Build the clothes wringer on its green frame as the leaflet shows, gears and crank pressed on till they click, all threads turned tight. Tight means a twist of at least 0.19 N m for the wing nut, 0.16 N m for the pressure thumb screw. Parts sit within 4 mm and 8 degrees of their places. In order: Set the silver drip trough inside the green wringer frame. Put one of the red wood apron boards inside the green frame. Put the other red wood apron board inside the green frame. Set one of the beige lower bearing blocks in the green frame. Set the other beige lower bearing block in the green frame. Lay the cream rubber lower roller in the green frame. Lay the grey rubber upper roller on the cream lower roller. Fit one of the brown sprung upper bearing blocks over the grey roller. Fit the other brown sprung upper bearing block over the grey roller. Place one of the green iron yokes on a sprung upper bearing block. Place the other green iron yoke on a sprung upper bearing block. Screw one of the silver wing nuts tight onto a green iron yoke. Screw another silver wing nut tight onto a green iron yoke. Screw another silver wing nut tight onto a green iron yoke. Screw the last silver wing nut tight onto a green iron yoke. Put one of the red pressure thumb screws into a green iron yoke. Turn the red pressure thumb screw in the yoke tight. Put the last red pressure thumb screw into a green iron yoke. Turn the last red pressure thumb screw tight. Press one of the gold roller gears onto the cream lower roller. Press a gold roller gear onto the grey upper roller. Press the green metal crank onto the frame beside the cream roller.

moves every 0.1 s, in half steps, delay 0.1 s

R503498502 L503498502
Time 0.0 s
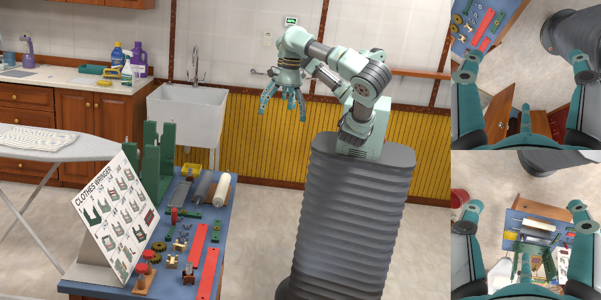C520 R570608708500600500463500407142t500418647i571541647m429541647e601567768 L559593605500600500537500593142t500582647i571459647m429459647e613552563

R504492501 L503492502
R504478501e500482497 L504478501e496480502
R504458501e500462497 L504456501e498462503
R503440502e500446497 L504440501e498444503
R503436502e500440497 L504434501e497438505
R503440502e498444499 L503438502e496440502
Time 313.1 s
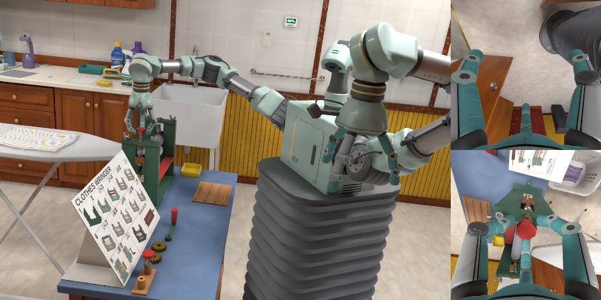C520 R433629636502600501409501541043t500471647i526515647m474515646e496572665 L568578443500600500463500593142t500582647i571459647m429459647e636537447

R503498500500514500500t500505500i496497500m504498500
R504498501500528500500t500505500i496497500m501500500
R504498501500564500500t500501500i499499500m502499499
R503498500500604500500t500507497i490495496m512492495
R502498501500634500500t500513494i481491491m519488491
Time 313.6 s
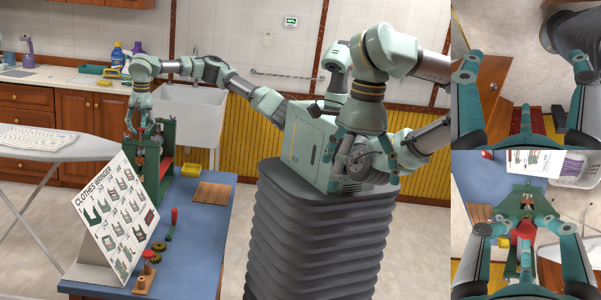C520 R433629636502600501417501555035t500476647i523512647m477514647e496573665 L568578443500600500463500593142t500582647i571459647m429459647e636537447

R502498501500646500500t500515493i479491489m520487489
R504496501500648500500t500514494
R504496501500648500500i478492489m521487488
R504496501502648501500i480493490m519488490
R504496501502650501500t500516493i477491488m522486488e500506503
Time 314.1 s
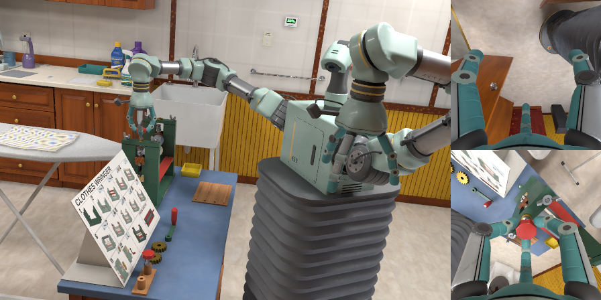C520 R433630636502600499504501600032t500477646i522511646m479512646e496576666 L568578443500600500463500593142t500582647i571459647m429459647e636537447

R504496501502650501500t500518491i474490486m524485486
R504496501500650500500t500520490i472489484m527484484
R506496499500648500500
R506496499500648500500
R506496499500650500500i472490484m526483484
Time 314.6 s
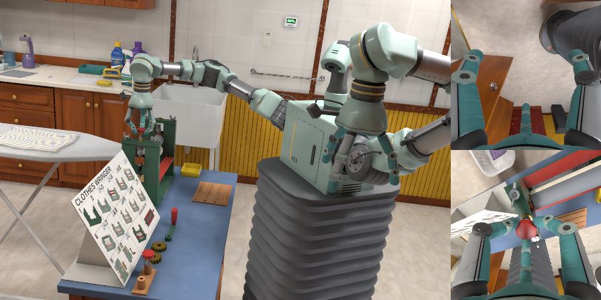C520 R432630637500600498591501542031t500477646i522511646m479512646e497578667 L568578443500600500463500593142t500582647i571459647m429459647e636537447

R506496499500650500500
R506496499500650500500
R507496497500648500500
R505496496500648500500
R505496496501648498500
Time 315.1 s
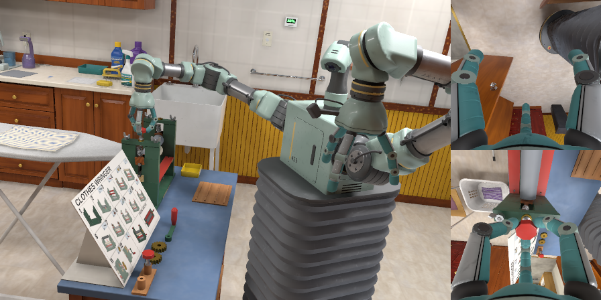C520 R433630637498600499579501439031t500477646i521511646m479512646e497581669 L568578443500600500463500593142t500582647i571459647m429459647e636537447

R505496496501650498500
R504496498501650498500
R504496498500650500500
R504496498500648500500e491506491
R502496497500648500500i472490485m527485485
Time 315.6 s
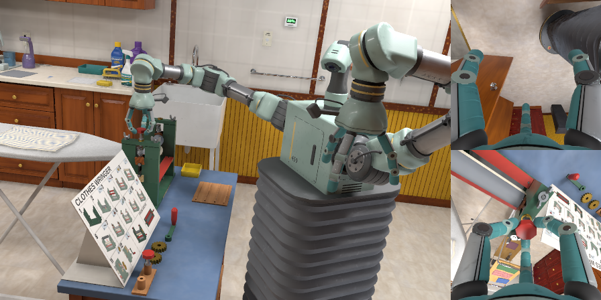C520 R433630637499600501482501402031t500477646i521511646m479512646e496583668 L568578443500600500463500593142t500582647i571459647m429459647e636537447

R502496497500648500500
R501496498500648500500
R501496498500640500500
R501496498500600500500
R503496500500554500500t500517492i474492487m524486486
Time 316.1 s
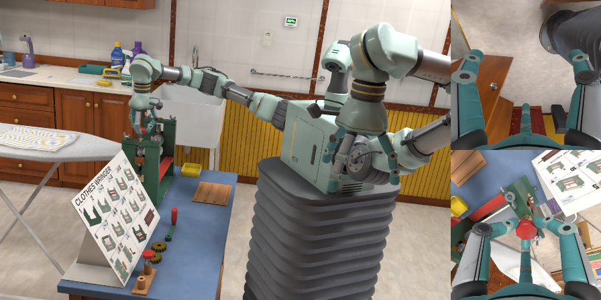C520 R433630637501600502405501470031t500478646i521512646m479512646e494586667 L568578443500600500463500593142t500582647i571459647m429459647e636537447

Rt500518491i473491485m526485485
Rt500519491i472491485m528484484
Rt500513494i478495490m521489489
Rt500510496i485495493m515492493
R503496500500498500500t500503499i494498498m506497498
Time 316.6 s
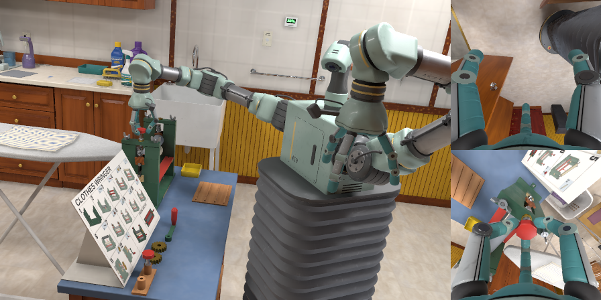C520 R433630636501600502400501493031t500477646i520512646m478512647e494586667 L568578443500600500463500593142t500582647i571459647m429459647e636537447

R502496501500488500500t500499500i501500500m500500501
R502496501500448500500t500498500i502501500m499501500
R502498501500404500500t500497500i502501500m498501500
R503498500500370500500t500497499i503501499m498502499
R503498500498358499500i502501500
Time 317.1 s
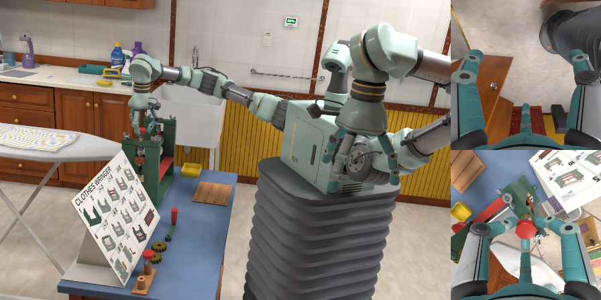C520 R433630637500600502408501460038t500474646i523514646m476513647e494586667 L568578443500600500463500593142t500582647i571459647m429459647e636537447

R503496500498354499500t500498500m498501500
R503496500498354499500t500498501m499501500
R504496501499354502500i501501500
R504498501499354502500
R504498501499354502500
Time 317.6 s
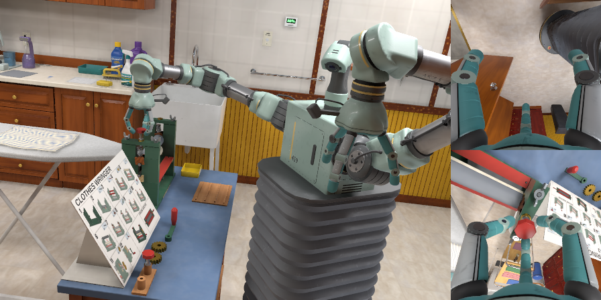C520 R433630636499600501491501400043t500471646i525515646m474515647e495583668 L568578443500600500463500593142t500582647i571459647m429459647e636537447

R502498501500354500500
R502496501500354500500e501482496
R502496501500354500500
R503496500500354500500t500499500
R503498500500354500500
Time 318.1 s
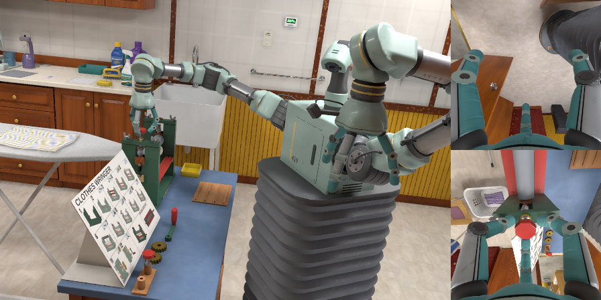C520 R433630637499600499583501445043t500471646i526515646m474515647e497580668 L568578443500600500463500593142t500582647i571459647m429459647e636537447

R503496500499354502500
R503498500499352502500
R502496501499352502500
R503496500500354500500
R502496501500354500500
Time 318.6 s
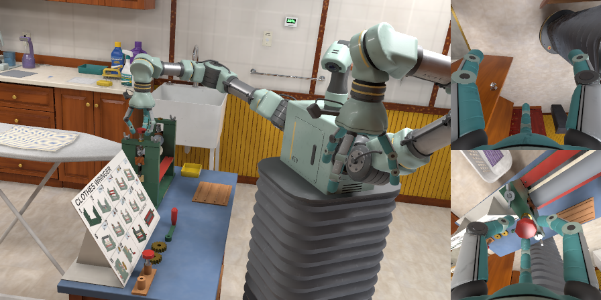C520 R433630636500600498588501548044t500470646i526515646m474515647e497578668 L568578443500600500463500593142t500582647i571459647m429459647e636537447

R503498500500362500500
R503498500500402500500
R503498500500448500500
hold
hold
